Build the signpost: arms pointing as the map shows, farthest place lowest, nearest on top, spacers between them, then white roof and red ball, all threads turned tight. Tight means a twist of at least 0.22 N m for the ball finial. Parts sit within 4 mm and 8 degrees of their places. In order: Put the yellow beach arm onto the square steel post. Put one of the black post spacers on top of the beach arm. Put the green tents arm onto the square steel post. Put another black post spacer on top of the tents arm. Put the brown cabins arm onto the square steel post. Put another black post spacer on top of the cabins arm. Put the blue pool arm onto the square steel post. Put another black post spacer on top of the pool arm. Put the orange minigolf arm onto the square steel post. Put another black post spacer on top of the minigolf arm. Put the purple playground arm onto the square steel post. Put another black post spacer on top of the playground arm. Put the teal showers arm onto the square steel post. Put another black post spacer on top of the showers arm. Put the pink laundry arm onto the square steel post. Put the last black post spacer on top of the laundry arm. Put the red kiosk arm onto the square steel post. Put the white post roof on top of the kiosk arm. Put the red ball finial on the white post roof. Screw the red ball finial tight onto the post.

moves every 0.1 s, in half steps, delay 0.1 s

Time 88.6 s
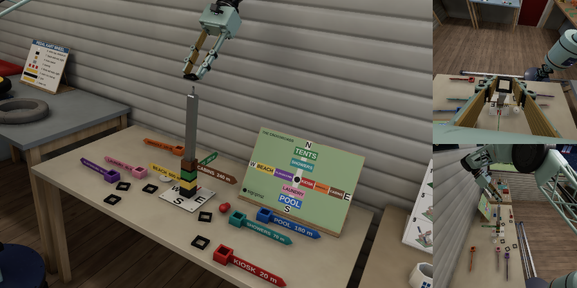C526 R490581552464576446417500555046e409489568

R500514502
hold
hold
hold
R500512500
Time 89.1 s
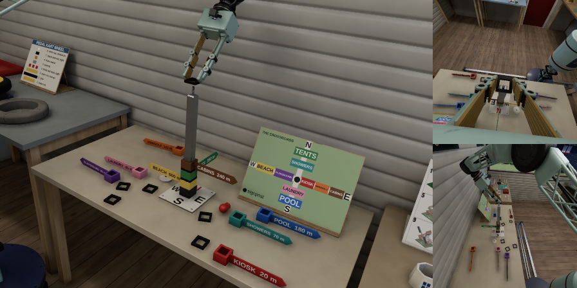C526 R490583552466577446415500553046e409488568

R500528498
R502544498
R502552500
R500548500
R500540500
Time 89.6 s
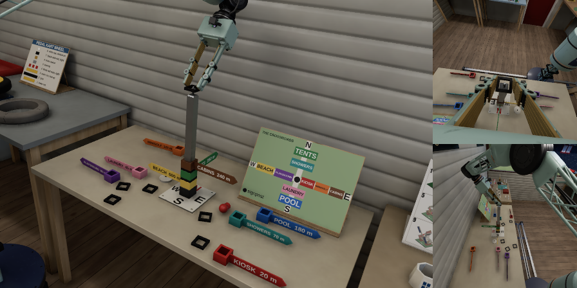C526 R490593552465576445415500553046e411492569

R500540500
R500550500
R500568500
R500584500
R500594500
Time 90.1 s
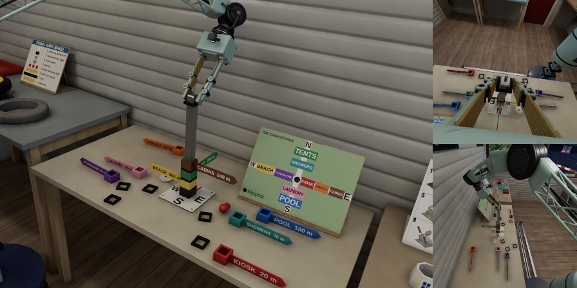C526 R490608552465576445415500553046e415499570

R500594500
R500594500
R502592500
R500592500
R500594500
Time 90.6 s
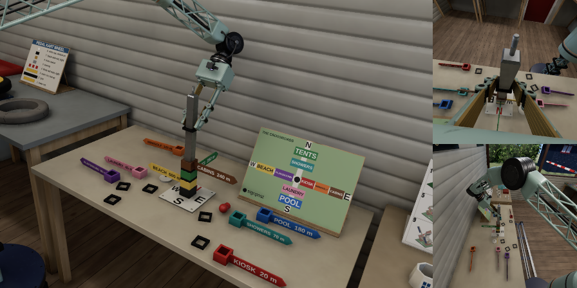C526 R490634552465576445416500554046e421512571

R500592500
R500590500
R500576502
R500560500
R500540500
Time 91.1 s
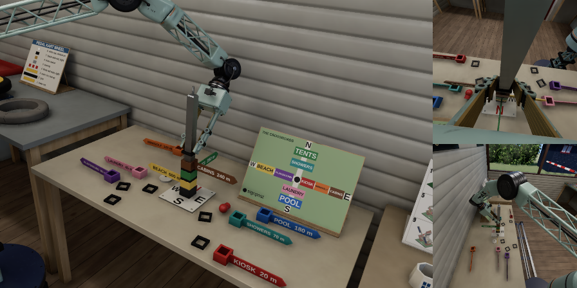C526 R490657552465576445416500554046e426526573

R500522500
R500508500
hold
R500502500500500500500
hold
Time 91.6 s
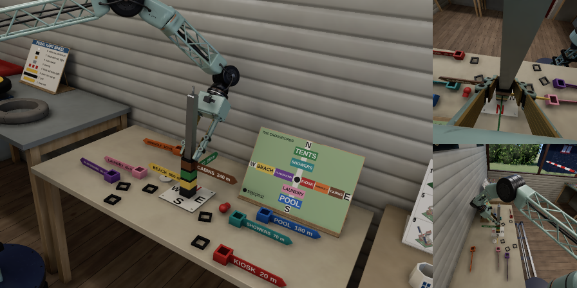C526 R490661552466577446415500553046e426528573

R500502500500500500519
hold
hold
hold
R502498502
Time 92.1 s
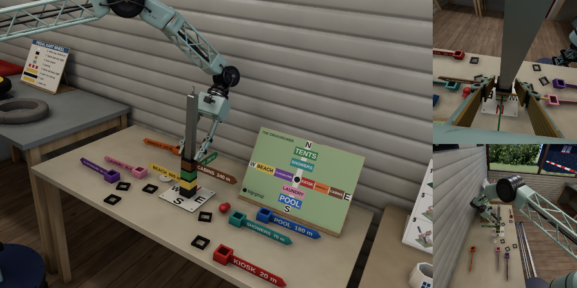C526 R490661552465576445415500553066e426528573

R506488508
R513474519504500498500
R528456533510500495500
R542444542516500491500
R552446535525498487500
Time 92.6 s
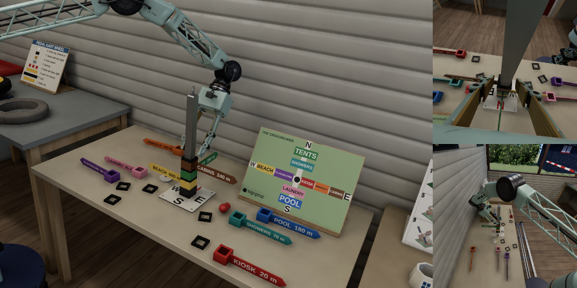C526 R494654557468580449415500553066e425523573

R559458519533498484500
R568474495537500482500
R577484478537500482500
R586490456535500482500
R591492441531500484500
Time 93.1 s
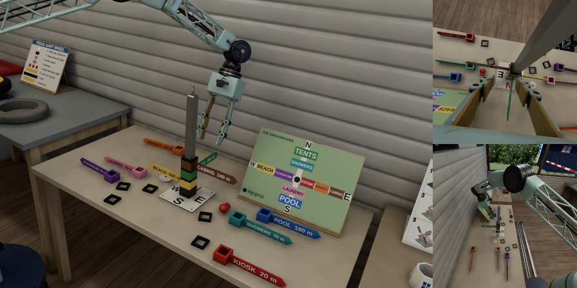C526 R512646558480594473414497552066e425515558

R592500429527500485500
R590506424523498485500
R584512420523498483500
R582518420523500483500
R576530416523500481500
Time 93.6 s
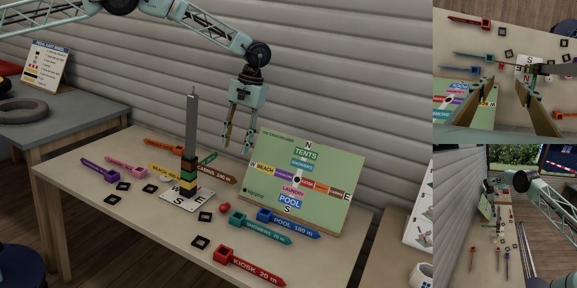C526 R535646539491599495414495550066e432528536

R572540418525500479500
R562550419529500477500
R554564423531500476500
R543578432533500474500
R537586442533500472500
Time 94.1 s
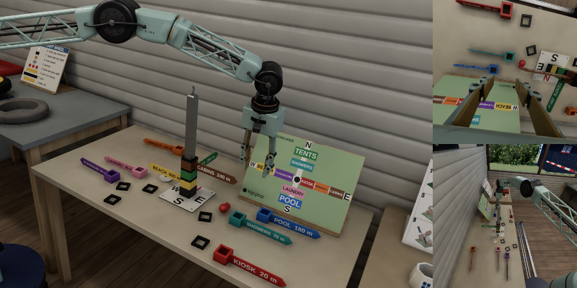C526 R552659518506598519413496549066e434543512

R528596455533500474500
R524602467531502478500
R517596481523502481500
R512582495515502487500
R508556502508502490500
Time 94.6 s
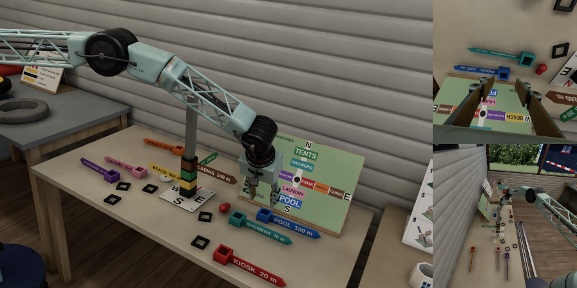C526 R558683510522588543412499548066e434563496

R506536504
R502514502
R502504500500500498500
R500502500
hold
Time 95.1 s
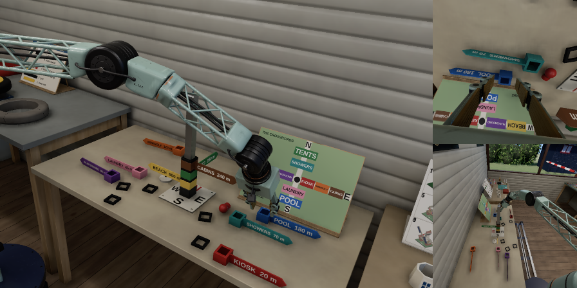C526 R559690510525586545412500548066e434567496

hold
hold
R502514504
R504530508
R505548512
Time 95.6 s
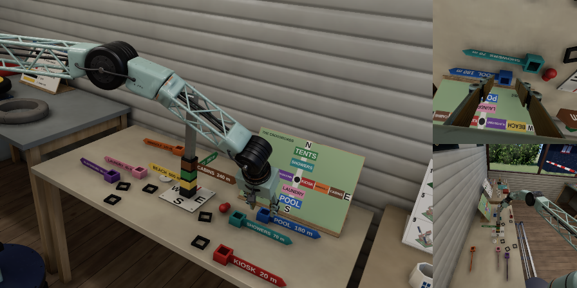C526 R559691510525586545412500548066e434567496

R505552512
R505542510
R506530508
hold
R502504500
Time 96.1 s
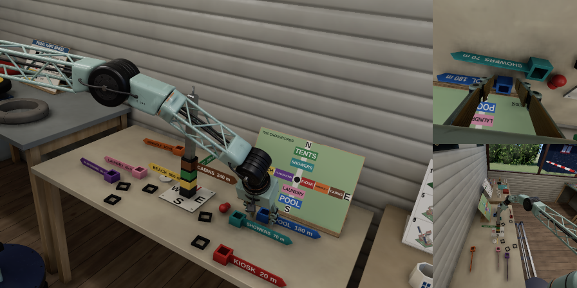C526 R560702513524586545412500548066e435581498

R500498498
R500500498500500500468
hold
hold
hold
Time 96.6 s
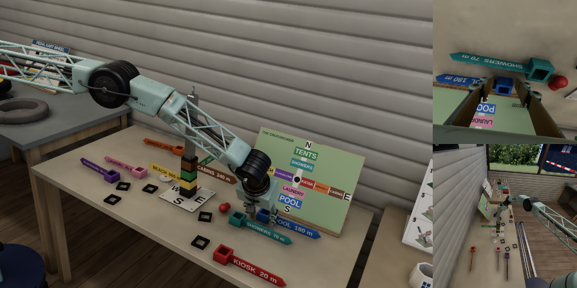C526 R561702513525586545412500548064e435581498

hold
hold
hold
hold
R500486500500506500500
R498470498500510500500
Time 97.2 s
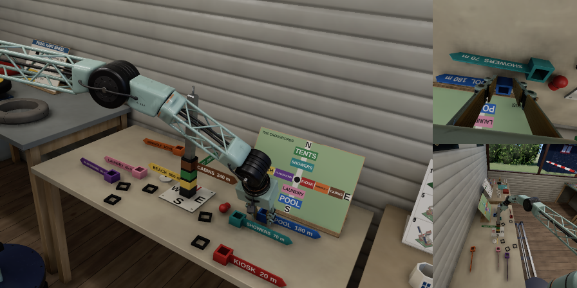C526 R561702513525586545412500548047e435578498

R494444498496516504500
R492426500494522506500
R488410505494526510500
R484402509493528512500
R481398515493530514500
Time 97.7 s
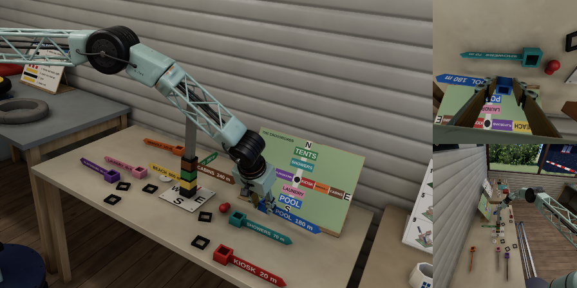C526 R559685513531588537424500565047e433546502

R477396519493530514500
R473396521493532514500
R469398524495532514500
R465400528497532512500
R461402528497532510500
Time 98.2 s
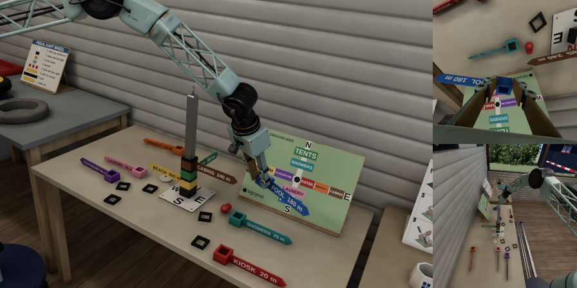C526 R552658519532592523448497585047e425513513

R457404528500532508500
R452408530500532508500
R448410531500530506500
R446410533500530504500
R442412533500530504500
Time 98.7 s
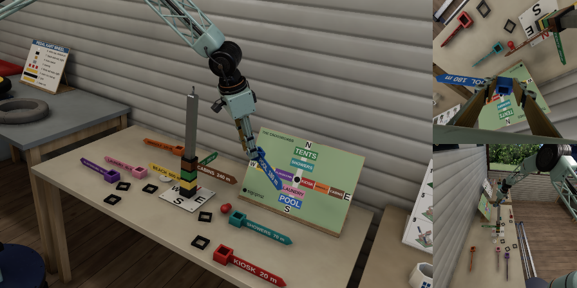C526 R539634527534593513477495597047e411485523

R442414533500528504500
R442416533500528502500
R440416533500528500500
R438418533498528500500
R436420533498526500500
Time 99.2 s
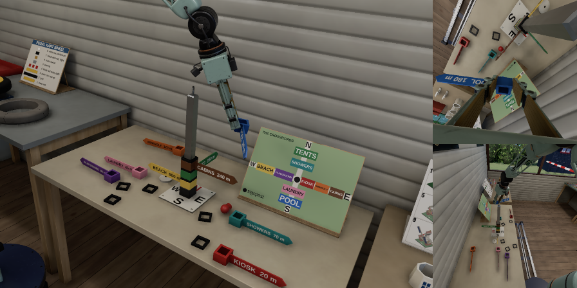C526 R523611535538592503504495600047e393462533

R436422533498526498500
R434422533496524496500
R434424533496524496500
R434426533494524498500
R434430533494524498500
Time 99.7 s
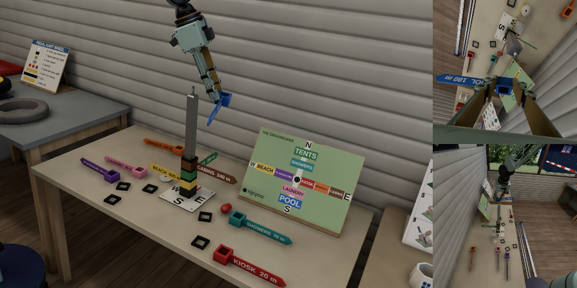C526 R505591544542590492527496596047e372444542

R434436533494524496500
R432444533494524494500
R432456531492524494500
R445480525492520496500
R461506520494516498500
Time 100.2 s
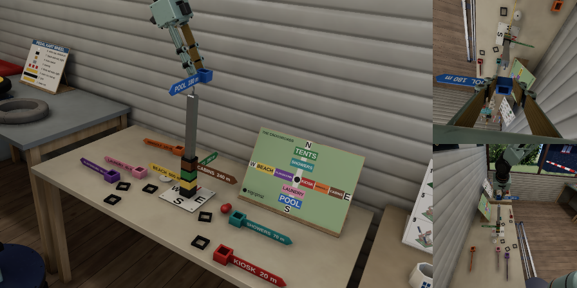C526 R486577552545587478547498588047e355433551

R479524511496512500500
R492526506
R498516502
R498506500
hold
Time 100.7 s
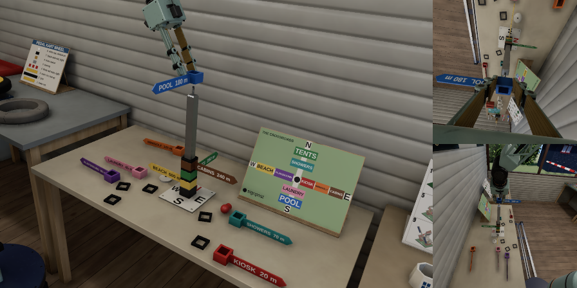C526 R482582555543586473553500585047e356435554

hold
hold
R502512498
R502530498
R502546498
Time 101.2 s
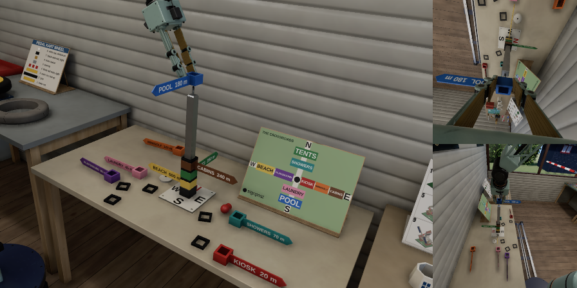C526 R482585554543586473553500585047e358436554

R498552500
R498548500
R500540500
R498548500
R500564500
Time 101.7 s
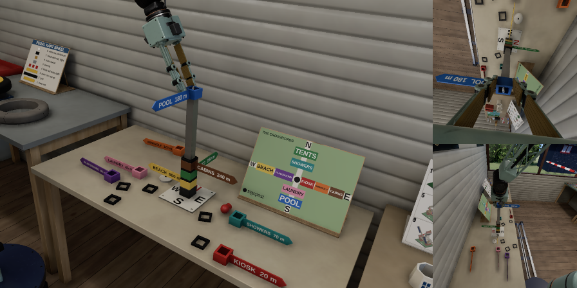C526 R482598554543586473553500585047e366441556

R500582500
R500592500
R500600500
R500600500
R500598500
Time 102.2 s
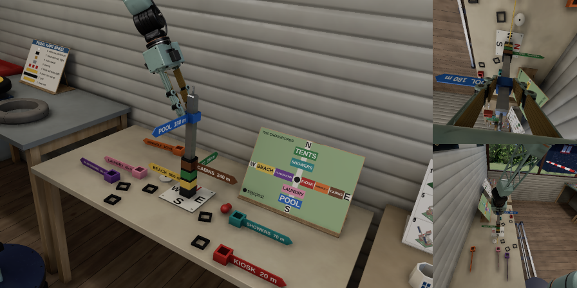C526 R482624554544586473553500585047e381454560

R500598500
R498598500
R498596500
R498582500
R498568500
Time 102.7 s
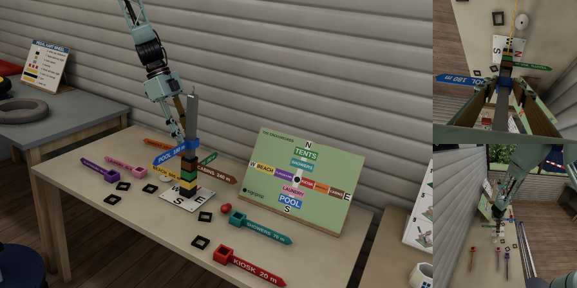C526 R482650554544586473553500585047e397470564

R498546500
R498526500
hold
R500500500
hold
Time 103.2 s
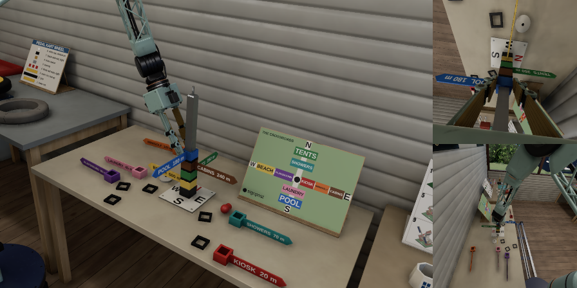C526 R482657554544586473553500585047e401476565

R500498500
R500500500500500500518
hold
hold
hold
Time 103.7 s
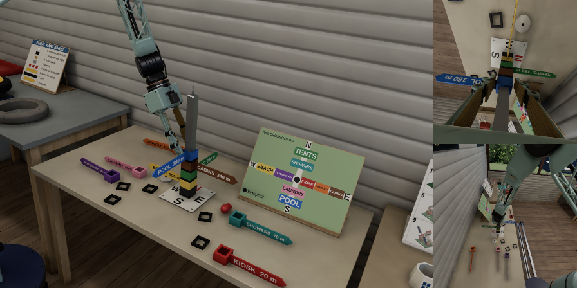C526 R482657554544586473553500585064e401476565

R498498500
R492486504500502500500
R484470509502502502500
R471446513502504504500
R459428510504508506500
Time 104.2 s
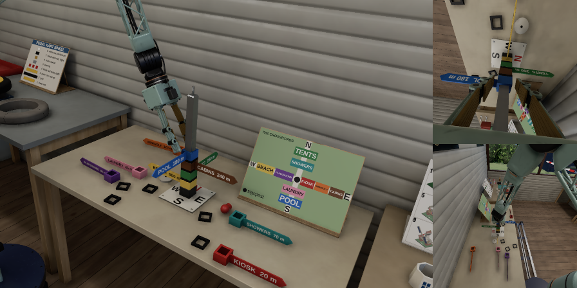C526 R479651556542586473554500584066e396470565

R450418501506514508500
R445422485505518510500
R448438463507524514500
R455456442509528516500
R466480416511532517500
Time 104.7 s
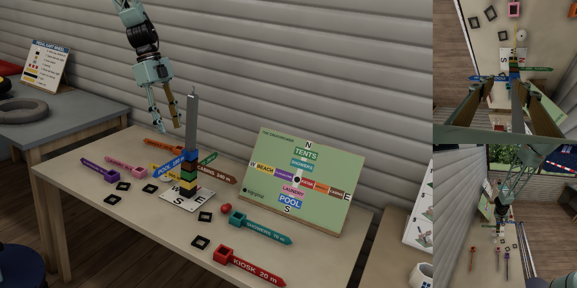C526 R465632549530591472568500573065e381453558

R475498401511534517500
R489512393511534515500
R501522392511532513500
R517526393511528511500
R531530399513526511500
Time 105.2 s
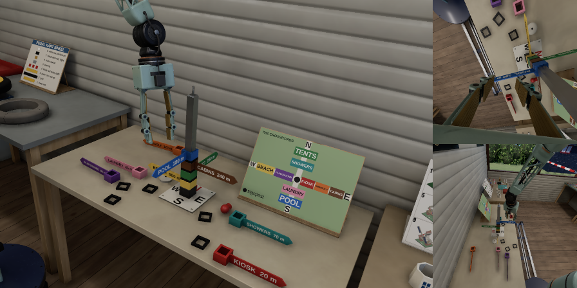C526 R464635522511597478586501550066e387456537

R550538414515524511500
R566546431520522509500
R570554454524520507500
R568558469528520507500
R563560485530520506500
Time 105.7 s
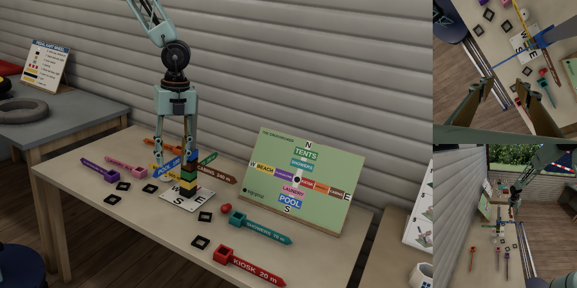C526 R480647505497600497595504531066e404475517

R556562493532520504500
R550560499532518502500
R548562502534520502500
R544564504534520500500
R542566506534520498500
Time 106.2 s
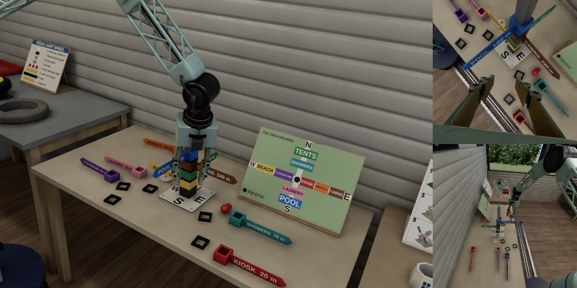C526 R494664505493596527599503515066e417500500

R540566508534520498500
R538570510534522496500
R537574514536522496500
R533578516534520496500
R529576517530518494500
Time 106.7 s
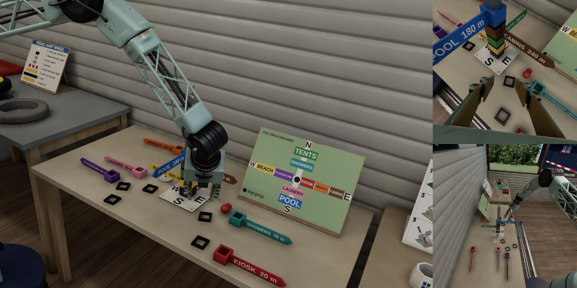C526 R505682507499584555600502498066e425528486

R521568519522516493500
R511550515514512495500
R503532512
R498514506502504498500
R498504504
